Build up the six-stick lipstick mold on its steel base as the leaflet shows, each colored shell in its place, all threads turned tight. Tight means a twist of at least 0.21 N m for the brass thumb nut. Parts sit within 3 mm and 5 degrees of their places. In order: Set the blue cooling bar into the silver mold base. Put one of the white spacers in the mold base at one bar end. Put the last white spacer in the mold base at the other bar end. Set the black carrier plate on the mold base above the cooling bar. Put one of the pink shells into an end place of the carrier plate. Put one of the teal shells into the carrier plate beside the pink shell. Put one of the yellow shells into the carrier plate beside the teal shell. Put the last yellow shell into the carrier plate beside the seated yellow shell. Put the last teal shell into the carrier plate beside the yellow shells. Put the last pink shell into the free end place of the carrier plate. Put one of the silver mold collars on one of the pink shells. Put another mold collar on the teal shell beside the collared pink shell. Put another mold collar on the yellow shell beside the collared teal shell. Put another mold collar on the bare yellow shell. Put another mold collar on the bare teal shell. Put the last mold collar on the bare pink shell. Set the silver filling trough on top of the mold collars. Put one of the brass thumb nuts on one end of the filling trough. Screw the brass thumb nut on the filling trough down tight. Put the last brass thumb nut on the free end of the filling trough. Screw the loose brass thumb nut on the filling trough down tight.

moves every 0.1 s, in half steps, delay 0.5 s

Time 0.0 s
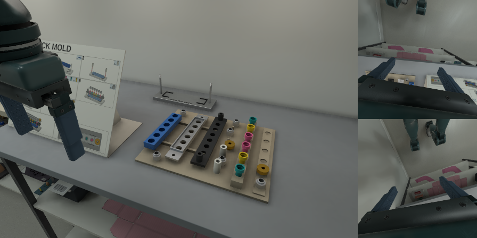C532 R501546237500600500413500549110e547508179 L450553313500600500413500550110e379509289

hold
R500498500 L500498500
R500490500e500490500 L500490500e500490500
R500480500e500478500 L500480500e500478500
R500470500e500468500 L500468500e500468500
R500462500e500462500 L500462500e500462500
R500452500e498456500 L500452500e500456500
R500444500e498452500 L500444500e501452498
R500448500e498454500 L500448500e502454500
R500456500e500456500 L500456500e500456500
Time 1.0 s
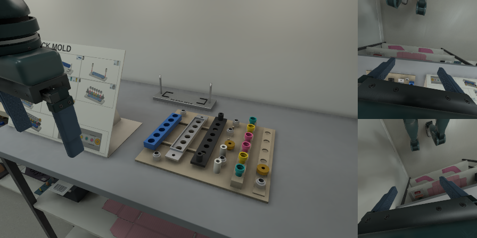C532 R501544237500600500413500549110e547506179 L450551313500600500413500550110e379507289

R500460500e500456500 L500460500e500458500
R500458500e500456500 L500458500e500458500
R500456500e500456500 L500456500e500458500
R500454500e500456500 L500456500e500456500
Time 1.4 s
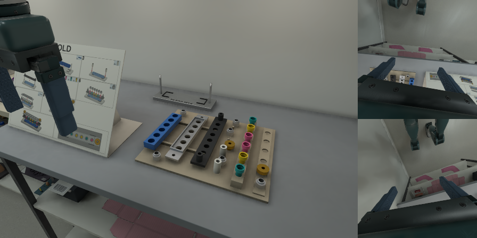C532 R501532237500600500413500549110e546495179 L450539313500600500413500550110e379496289

R500456500e500456500 L500458500e500456500
R500456500e500456500 L500456500e500456500
R500460500e500458500 L500458500e500458500
R500458500e500458500 L500456500e500458500
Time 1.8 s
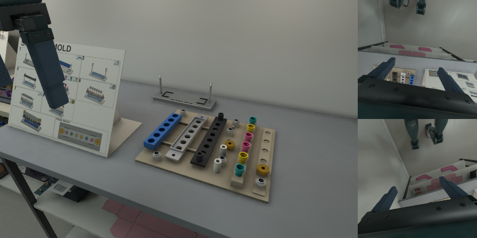C532 R501524237500600500413500549110e546486179 L450530313500600500413500550110e379487289

R500460500e500458500 L500460500e500458500
R500458500e500458500 L500458500e500458500
R500458500e500458500 L500458500e500458500
R500458500e500458500 L500458500e500458500
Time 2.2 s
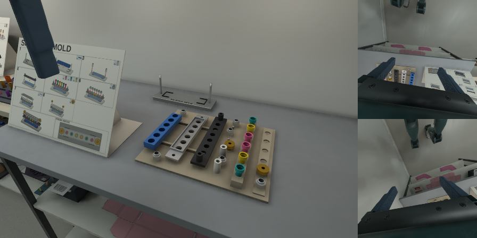C532 R501515237500600500413500549110e546479179 L450522313500600500413500550110e379480289

R500460500e500458500 L500460500e500458500
R500460500e500458500 L500460500e500458500
R500456500e500458500 L500458500e500458500
R500458500e500458500 L500458500e500458500
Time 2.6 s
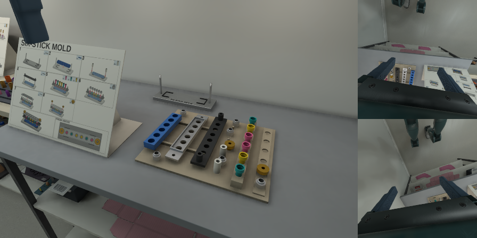C532 R501507237500600500413500549110e546470179 L450514313500600500413500550110e379471289

R500458500e500458500 L500458500e500458500
R500464500e502460501 L500464500e498460500
R500470500e504462501 L500472500e497462503
R500484500e502476501 L500482500e499474502
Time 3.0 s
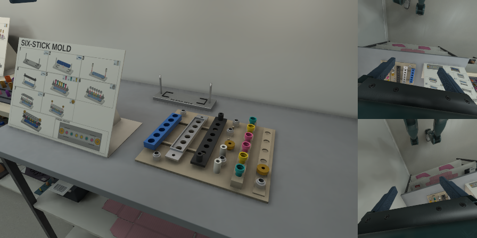C532 R501497237500600500413500549110e546459179 L450504313500600500413500550110e379460289

R500492500
hold
R500498500
L500498500
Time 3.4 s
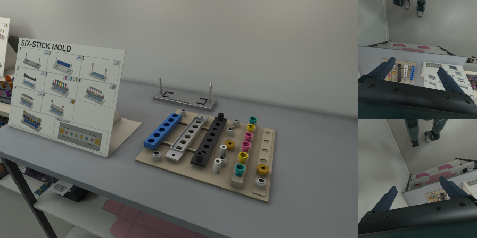C532 R501489237500600500413500549110e546453179 L450496313500600500413500550110e379454289

hold
hold
L499504502500498500500
L497514505498490499500
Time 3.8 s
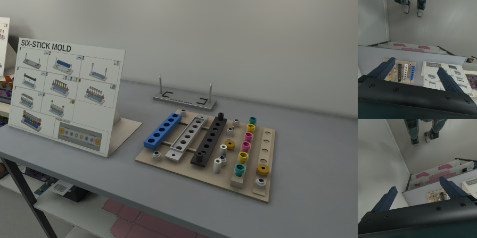C532 R501487237500600500413500549110e547450179 L450494313500600500413500550110e379451289

L494528508493480496500e487522514
L488546511488470493500e479538522
L485560514486460493500e472550526
L479572516484450494500e463558526
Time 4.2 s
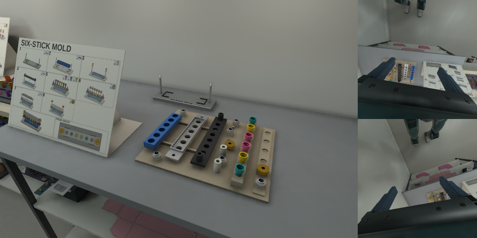C532 R501487237500600500413500549110e547450179 L450494313500600500413500550110e379451289

L475584515480442493500e457568525
L469594514476434494500e450576521
L462602512474426496500e444580514
L454606508473418501500e437582506
